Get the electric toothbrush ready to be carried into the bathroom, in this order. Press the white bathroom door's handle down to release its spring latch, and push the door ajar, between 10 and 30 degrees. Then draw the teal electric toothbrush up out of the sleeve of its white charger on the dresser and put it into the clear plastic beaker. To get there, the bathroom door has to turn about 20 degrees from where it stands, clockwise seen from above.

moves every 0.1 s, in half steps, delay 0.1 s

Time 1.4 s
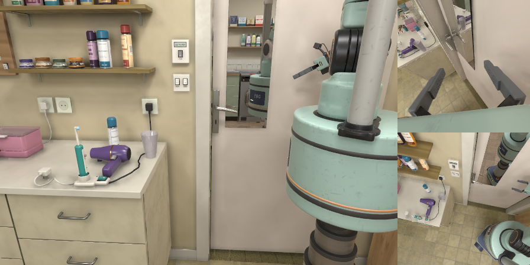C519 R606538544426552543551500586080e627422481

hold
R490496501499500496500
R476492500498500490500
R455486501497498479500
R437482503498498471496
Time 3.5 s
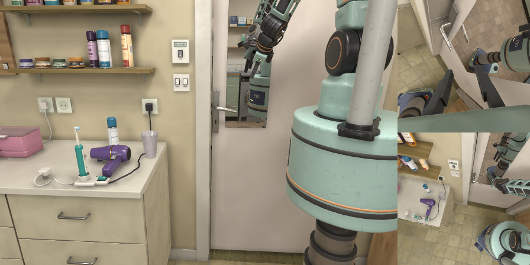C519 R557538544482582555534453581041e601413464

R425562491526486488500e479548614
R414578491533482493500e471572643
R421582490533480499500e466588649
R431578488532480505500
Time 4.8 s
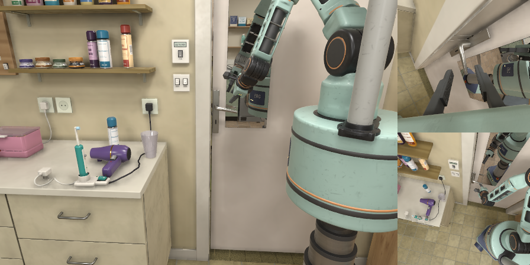C519 R534561541470560574519428566041e591440506

R499530532
R500552555
R502562569
R501568573
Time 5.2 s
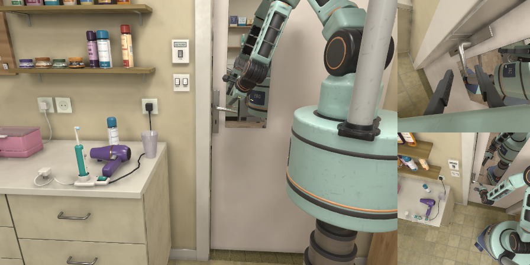C519 R533566546470560574520428566041e591444510

R502566571
R499560561
R501550551
R500540540
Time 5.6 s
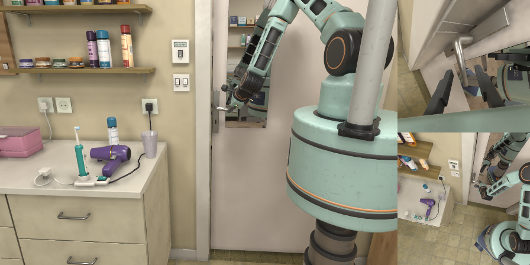C519 R533578558471560574519428566041e591456519

R501530533
R501518520
hold
hold
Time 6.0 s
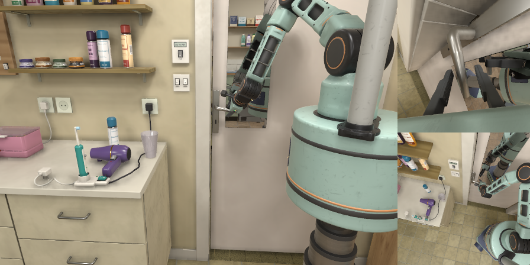C519 R533584565470560574520428566041e592462522

R500498500500500500460
hold
hold
hold
hold
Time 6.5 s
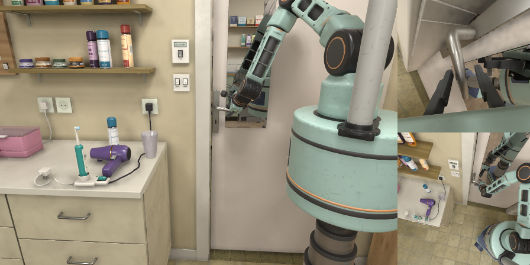C519 R533584565470560574519428566039e592463523

hold
hold
hold
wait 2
R500498500501500508500
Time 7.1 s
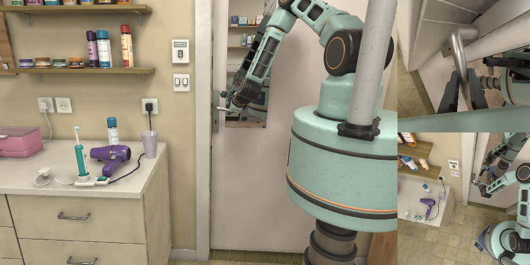C519 R533585565470561574519428567015e592463523

R496502499503500519500
R492510501503500533500
R488516500502500543500
R484518500501500547500
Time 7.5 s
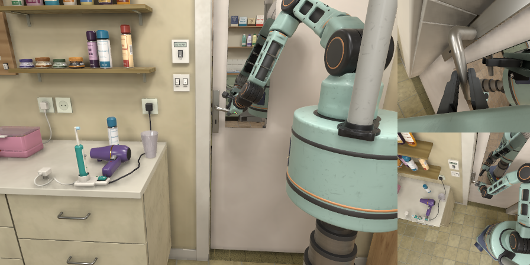C519 R532586565463555575527429565015e595467525

R482518499501500549500
R480518501501500549500
R480516501501500545500
R482512501500500538500
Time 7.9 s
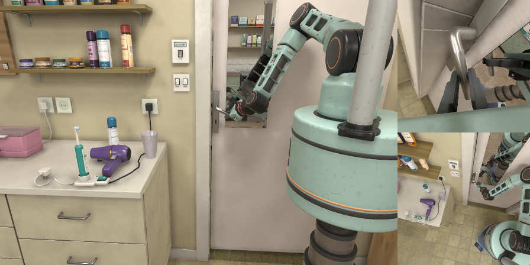C519 R529589565450542575546439565016e607481531

R484510500499500532500
R488506498499500520500
R492504499
hold
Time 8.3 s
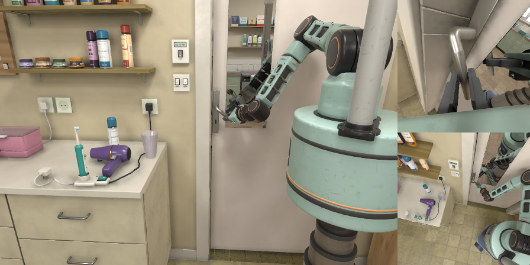C519 R527590565443532576555446564016e613493534

hold
R495502505
R496502514497502504500
R496502530499506504500
R495502544499508504500
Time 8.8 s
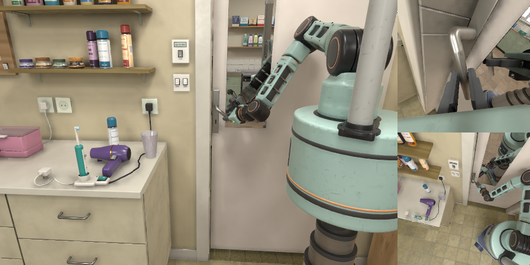C519 R527590566444532576556447564016e613493534

R497500560500512502500
R499502573498512502500
R502502583498514502500
R503502589498516502500
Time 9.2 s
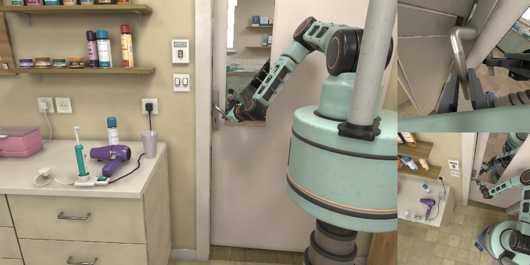C519 R527590575448532579559447560016e612494534

R506502594497518504500
R510500597497518504500
R514500597498518500500
R520498596497518495500
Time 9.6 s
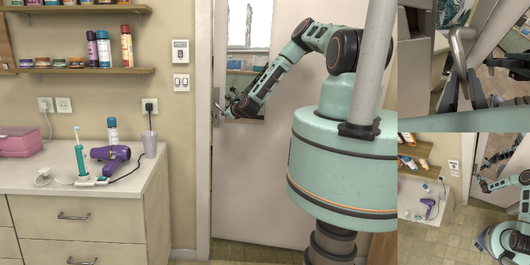C519 R528590592456532584565447555015e611495534

R525496591496518489500
R528494583492518483500
R532492573489516476500
R531490561488514472500
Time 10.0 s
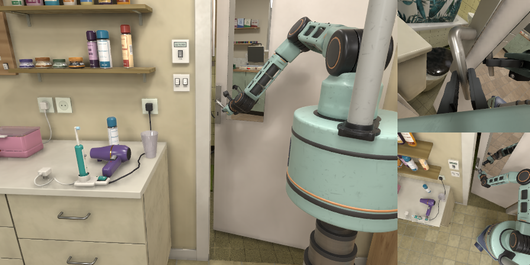C519 R532590608468537587566443549015e606493534

R531488547486512470500
R527486534485510467500
R523486520485506467500
R519484507486504470500
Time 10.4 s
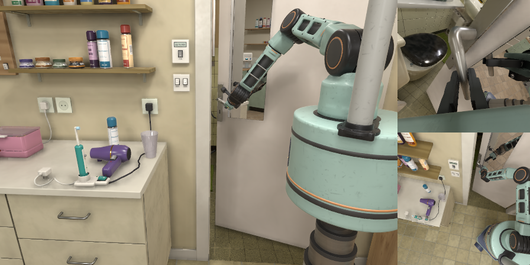C519 R537588618482548586557434549015e597485532

R514486498488502474500
R511486496489502478500
R509488495490502482500
R507492497494502489500
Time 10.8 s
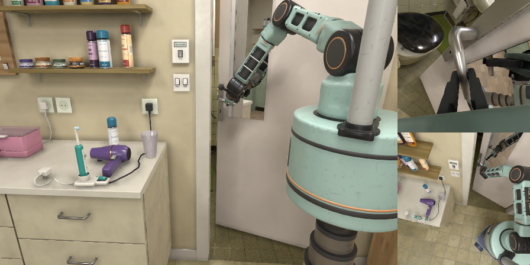C519 R539585619493557582545429554015e588478528

hold
R504496499
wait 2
R504494499500502498524
hold
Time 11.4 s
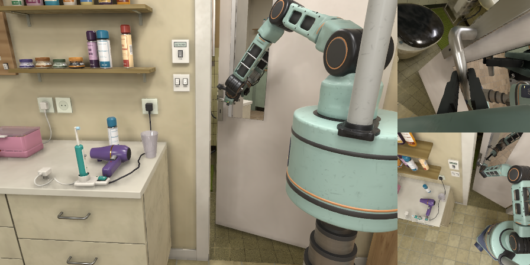C519 R540585619496560580541428556015e585476527

hold
hold
hold
hold
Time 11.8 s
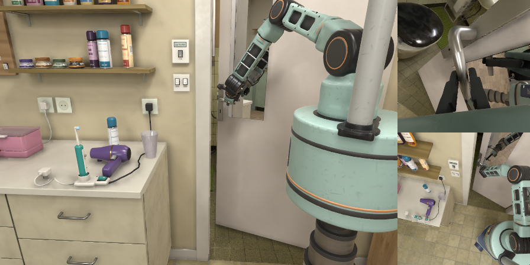C519 R540584619497560580541428556027e585476527

R500500500
hold
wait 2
R501486482
R504472460500498502500
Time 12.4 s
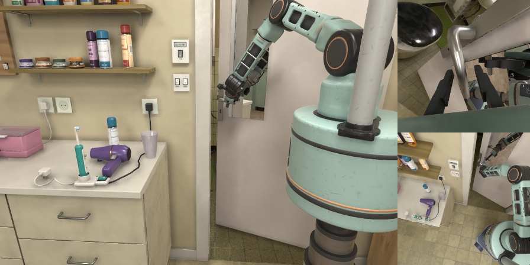C519 R540584619497560580541428556039e584475527

R506456430500496502500
R511450411497494504500
R514452393495492507500
R517458383492488511500
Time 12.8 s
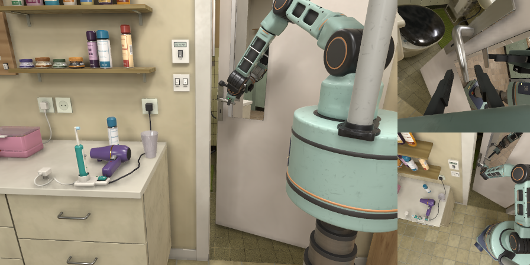C519 R541578609495560580541428557039e588466524

R517470375490484513500
R509480370488480514503
R492488365485478516500
R478492365483476518505
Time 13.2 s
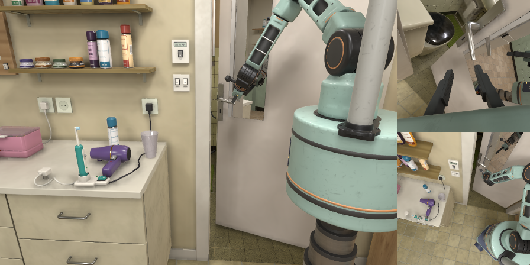C519 R544572588484563576540434564039e598454518

R461496369483474518500e550482487
R446500371481474517500
R433502377483474516500
R423502381484476514504
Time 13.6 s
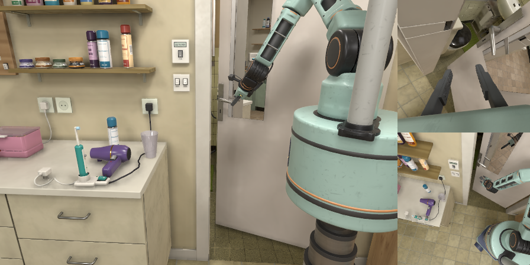C519 R539571564467568566536445575044e606449515

R411504390486478514500
R406504395486480512500
R401504402486480512500
R396502408486480510503
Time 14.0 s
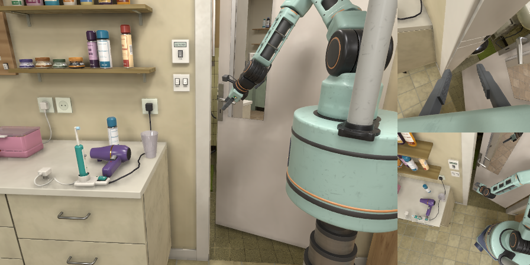C519 R524572544453570554530455584048e604450516

R394502411486482510500
R391504415489482508500
R389504417489484508500
R388502421489484508500
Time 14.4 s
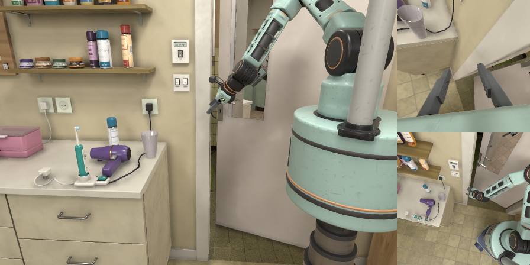C519 R506572528443571542522464590051e595454518

R388502421489484508500
R386500422489482508503
R388500423489482508500
R388500423486482510500
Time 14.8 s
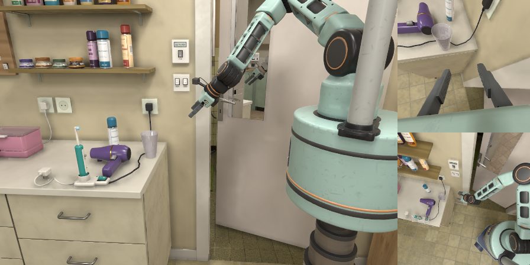C519 R486573514436570532515471595051e582459518

R388500421486482510500
R389500419486482510500
R389498419488480510500
R393498415488480510500
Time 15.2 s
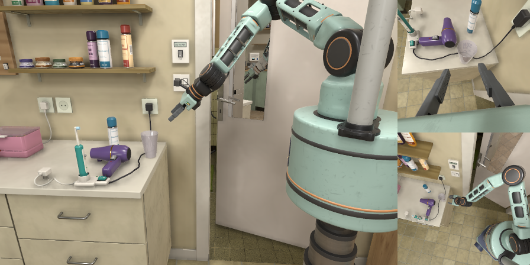C519 R466573500430569519505479598054e570465518

R395496416488480512500
R396496412486480512500
R396496408486478512500
R398496408486478512500
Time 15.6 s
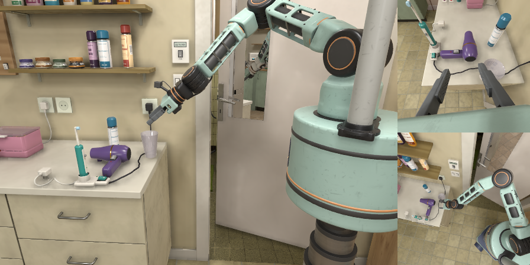C519 R447573485424565505495487599054e558474516

R400496408486478512500
R402496409486480512500
R407496415486482510500
R416496425489486508500
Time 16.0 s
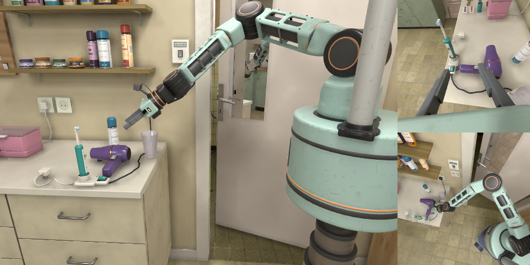C519 R429573469420559489482495598054e547484512

R434496444491488507500
R453498461
R475498480
R491496491500498502500
